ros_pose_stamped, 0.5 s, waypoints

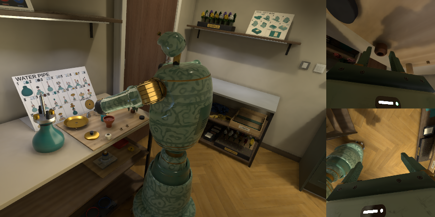R 192 -569 175, 0 0 -100, 0 -100 0, 110. L 441 -82 41, 27 -39 -88, 82 57 0, 50. Base. Camera -384 918 716, 44 -78 -44, -83 -54 13
right_pose: {position: {x: 0.1916, y: -0.5686, z: 0.1746}, orientation: {x: -1.000, y: 0.000, z: 0.001, w: 0.000}}
right_gripper: {position: 0.1100}
left_pose: {position: {x: 0.4411, y: -0.0820, z: 0.0413}, orientation: {x: 0.449, y: 0.860, z: -0.113, w: 0.214}}
left_gripper: {position: 0.0504}
base: {forward: 0.0000, left: 0.0000, turn_left: 0.000}

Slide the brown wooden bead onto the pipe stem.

right_pose: {position: {x: 0.1916, y: -0.5683, z: 0.1748}, orientation: {x: -1.000, y: 0.000, z: 0.000, w: 0.000}}
left_pose: {position: {x: 0.4415, y: -0.0814, z: 0.0390}, orientation: {x: 0.449, y: 0.860, z: -0.113, w: 0.214}}
left_gripper: {position: 0.0104}
base: {forward: 0.0001, left: -0.0002, turn_left: 0.000}
